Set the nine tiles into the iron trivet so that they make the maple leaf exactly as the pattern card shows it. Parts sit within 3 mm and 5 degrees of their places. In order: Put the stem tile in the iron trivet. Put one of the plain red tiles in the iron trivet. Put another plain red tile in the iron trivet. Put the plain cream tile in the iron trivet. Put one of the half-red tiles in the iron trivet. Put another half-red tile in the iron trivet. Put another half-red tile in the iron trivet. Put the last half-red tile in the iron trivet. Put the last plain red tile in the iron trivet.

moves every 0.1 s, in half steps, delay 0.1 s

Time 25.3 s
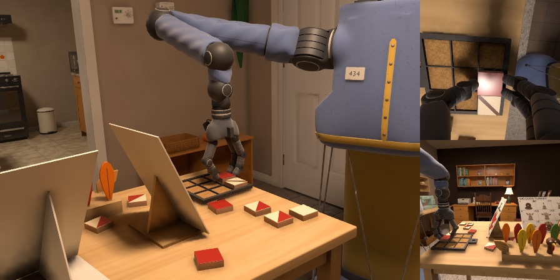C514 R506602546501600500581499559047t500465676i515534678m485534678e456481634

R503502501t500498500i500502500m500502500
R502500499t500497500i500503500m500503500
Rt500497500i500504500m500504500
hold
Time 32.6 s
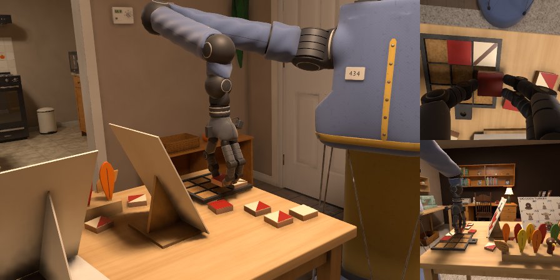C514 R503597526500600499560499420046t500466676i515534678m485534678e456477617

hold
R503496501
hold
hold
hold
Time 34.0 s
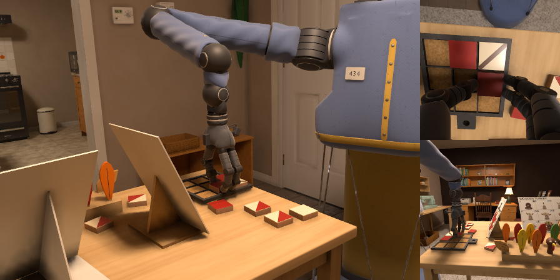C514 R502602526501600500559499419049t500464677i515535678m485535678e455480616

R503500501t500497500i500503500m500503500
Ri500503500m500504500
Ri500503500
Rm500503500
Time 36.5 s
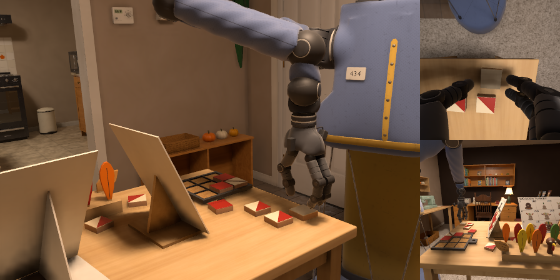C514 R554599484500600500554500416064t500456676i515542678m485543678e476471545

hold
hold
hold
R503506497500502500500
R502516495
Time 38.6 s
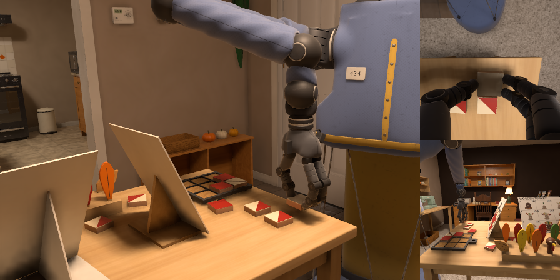C514 R549595487500600499553499415046t500466676i515534678m485534678e473470551

R420472560500498500500e455492610
R412484567502498499500e454500619
R412488567502498499500e458506622
R412492567e462510623
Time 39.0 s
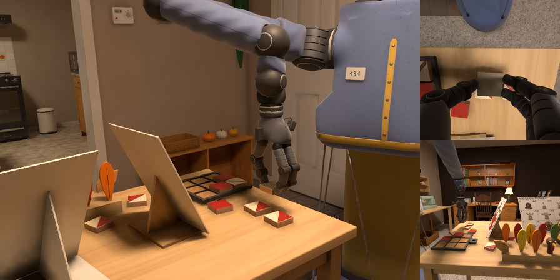C514 R532592499501600499554498416046t500466676i515534678m485534678e464468575

R410494567501498502500e468514623
R410496567501496502500e476514620
R411496565
R411496565501498502500
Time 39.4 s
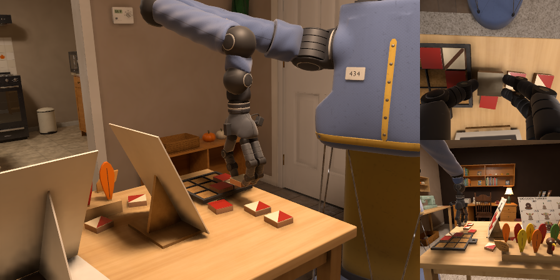C514 R512592513501600499556498417046t500466676i515534678m485534678e458471601

R412498567501498502500e490526617
R412498567e497524612
R410498567501498502500e500528611
R410502567e505530605
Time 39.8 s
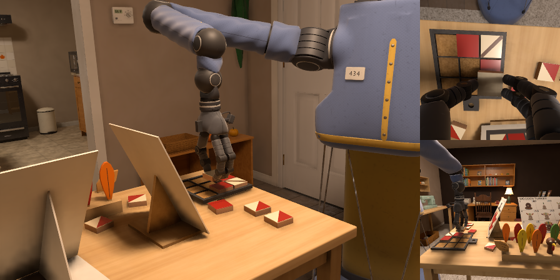C514 R490592529502600498558498418046t500466676i515534678m485534678e456477625

R411502565501498502500
R425508557
R439510544501498502500
R467518525501496504500
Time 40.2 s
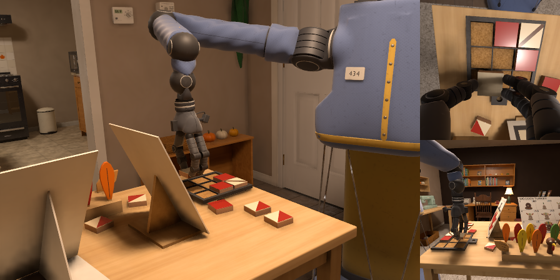C514 R476594539502600498559498419046t500466676i515534678m485534678e458483643

R490522508
R504514499
R504504499
hold
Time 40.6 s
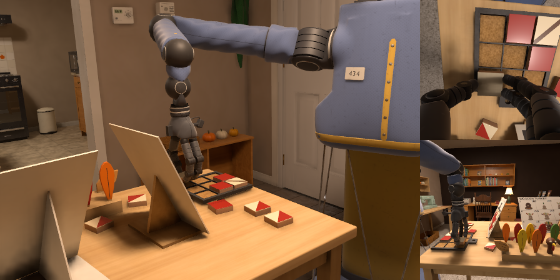C514 R475598540500600499560499420046t500466676i515534678m485534678e457485644

R503496501500500500500
hold
R503502501
R501508504e501502502
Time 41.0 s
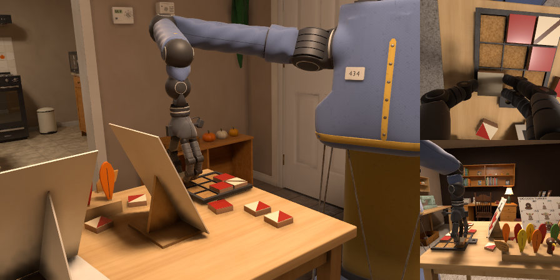C514 R475598540501600499560499420046t500466676i515534678m485534678e457485644

R501512504
R501510502
R502510499
R502506499t500518495i500486497m500486497
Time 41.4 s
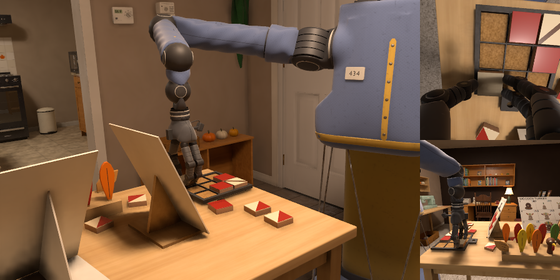C514 R474601541501600499560499420046t500466676i515534678m485534678e457486643

R504504499t500506499i500495499m500495499
R503504501t500499500i500501500m500501500
R503502501t500498500i500502500m500502500
Rt500497500i500503500m500503500
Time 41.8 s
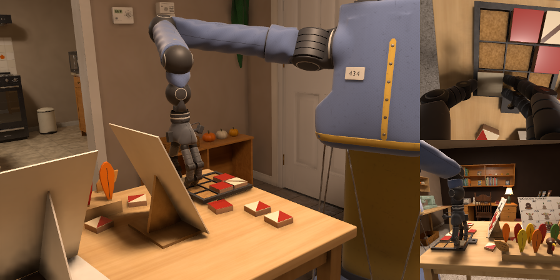C514 R474603541501600499560499420051t500463676i515536678m485536678e457486643

Rt500497500i500503500m500503500
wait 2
Rt500499500i500501500m500501500
R503494501t500496500i500504500m500504500
R503476501
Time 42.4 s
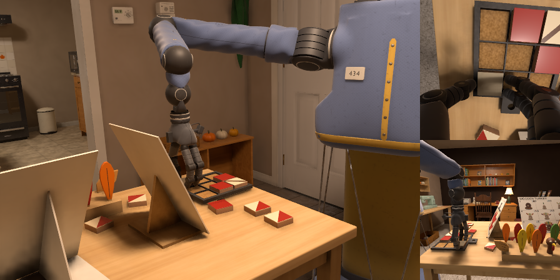C514 R474603541501600499560499420057t500460676i515539678m485539678e457486643

R499456496500502500500
R482446481500508500500t500498500
R460448468502516499500e500474477
R443466455502518499500e497474463
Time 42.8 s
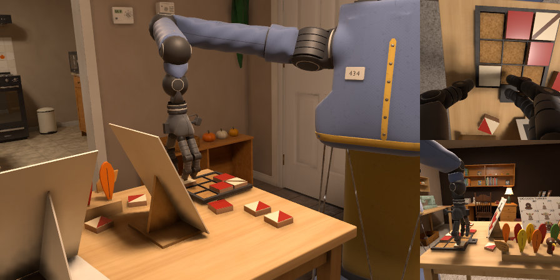C514 R470593537501600499555499416063t500456676i515542678m485542678e457483642

R433482446501518502500
R430496443501520502500
R430500443500520500500
R428502443498520501500e494494443
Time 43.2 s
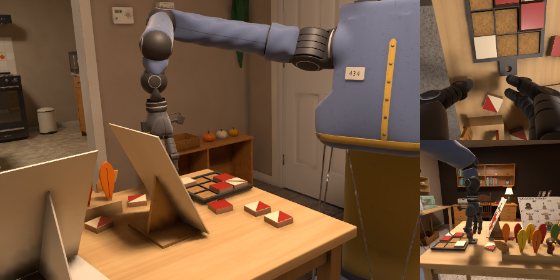C514 R455592526502600500543499410063t500456676i515542678m485542678e456480631

R431506445499518503500
R440516452499518503500
R454528462499518503500
R473532480499520503500
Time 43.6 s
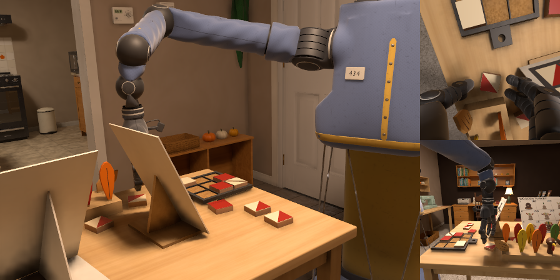C514 R442596515502600500530499405063t500456676i515542678m485542678e455480619

R493528494499518503500
R503514501499512503500
R504502500
hold
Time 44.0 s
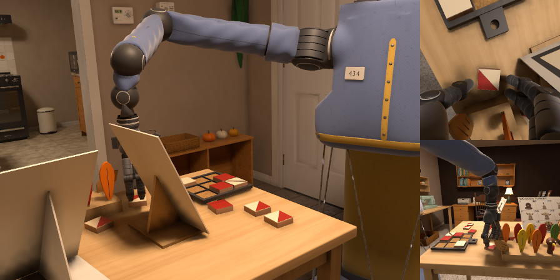C514 R441600514501600499521499402063t500456676i515542678m485542678e454482618

hold
R501506504
R503514508
R503522508499500503500e499508503
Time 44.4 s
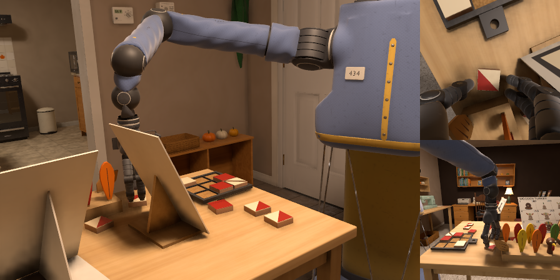C514 R441602515501600499522499402063t500456676i515542678m485542678e454483618

R501524504t500504500i500496500m500496500
R503518501t500511500i500489500m500489500
R502510499t500506499i500495499m500495499
Rt500502500i500498500m500498500
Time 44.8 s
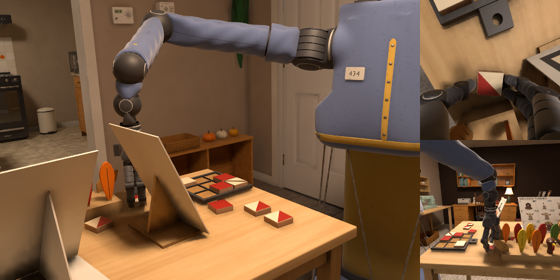C514 R441606515500600499522499402050t500463676i515535678m485535678e454484618

R503498501t500503500i500498500m500498500
Rt500514497i500489498m500490498
Rt500524494i500482496m500482496
Rt500527491i500478494m500479494
Ri500479494
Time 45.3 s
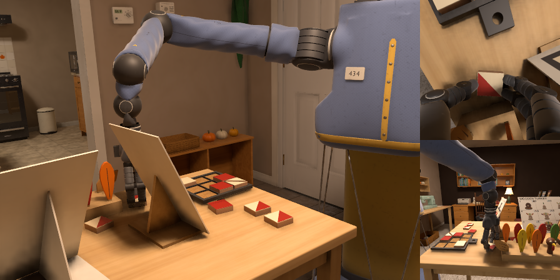C514 R441606515500600499521499402046t500466676i515534678m485534678e454485618

Ri500478494m500479494
Rt500525492i500479495m500479495
Rt500524492m500480495
hold
R503494501i500480495
Rt500523493i500481495m500481495
hold
Rt500522493
R504486499
R504466499
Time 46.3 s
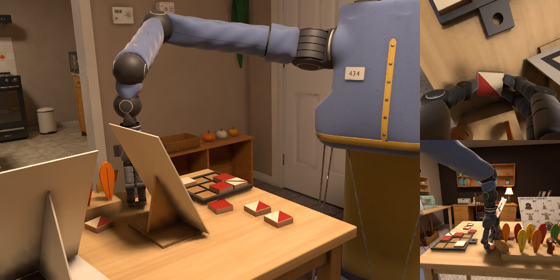C514 R441605515500600499521499402046t500466676i515534678m485534678e454484618

R514446508500488500500
R529438521500468500500
R552446536500448500500e508478540
R572462550502434499500e508484546
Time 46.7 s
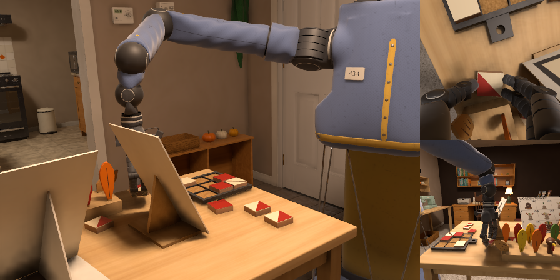C514 R446595519500600498541499409046t500466676i515534678m485534678e456480625

R584476561502426499500e508494557
R589486563502424499500e508502557
R592492564502424499500e508506557
R592494564502424499500e508510557
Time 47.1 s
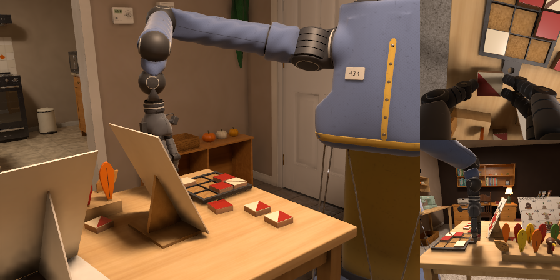C514 R464592532499600499582500443046t500466676i515534678m485534678e457479637

R590496565501424497500e509512554
R589498563501426497500e509514554
R591500562501424497500e509518548
R592500564502424499500e508518546
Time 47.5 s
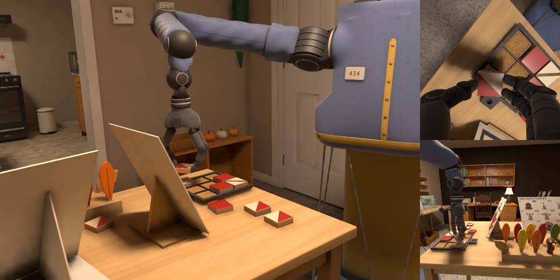C514 R482592546500600499600500494046t500466676i515534678m485534678e459481648

R584504561502424499500e508518540
R572510550501426497500e507516531
R551518534501432497500
R527524516501444497500
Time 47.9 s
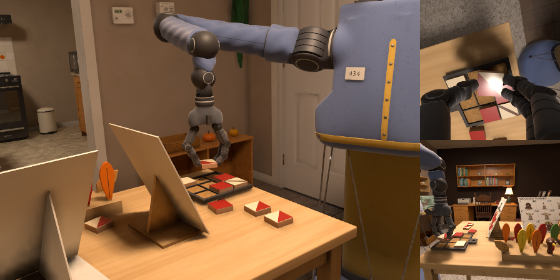C514 R496594556500600500589500546046t500466676i515534678m485534678e460484654

R508520505501462497500
R503508501
hold
hold
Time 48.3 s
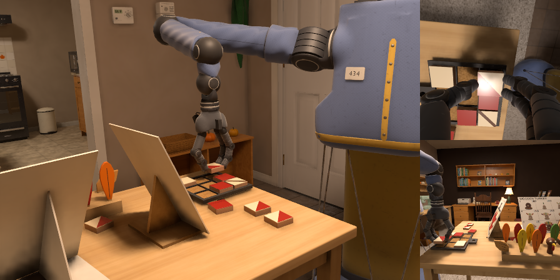C514 R497597557501600500580499560046t500466676i515534678m485534678e460486654

hold
R501504502
R501510502501502502500
R501514502
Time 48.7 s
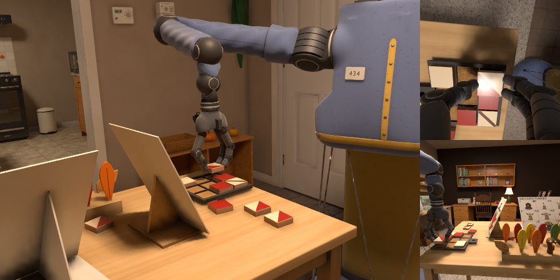C514 R497598557501600500580499560046t500466676i515534678m485534678e460486654

R502514499
R503512501
R504508500t500517496i500486497m500486497
R502506499t500506499i500495499m500495499
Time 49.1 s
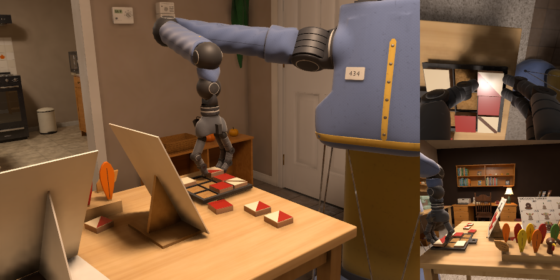C514 R497602558500600501581499559046t500465676i515534678m485534678e459487653

R502506499t500499500i500501500m500501500
Rt500498500i500502500m500502500
Rt500497500i500503500m500503500
Rt500497500i500503500m500503500
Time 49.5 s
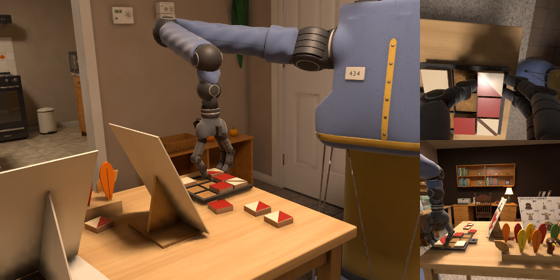C514 R497603557500600501581499559050t500463676i515536678m485536678e459488652

Ri500503500
Ri500503500m500502500
Rm500502500
R504496500i500502500
